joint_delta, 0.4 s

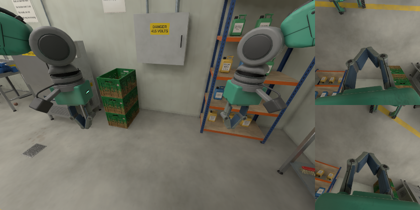R joints 156 22 30 114 -36 -58 43, 424 -223 1185, 0 1 -100, 1 100 1, 0. L joints 143 35 48 114 -52 -71 57, 424 216 1186, 0 0 -100, 1 100 0, 0. Torso joints 403. Base. Head 0 31. Camera 131 -3 1430, 86 0 -52, 0 -100 0

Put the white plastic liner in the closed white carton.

R500499501500501500501500 L500501499500500499499500 B607509605
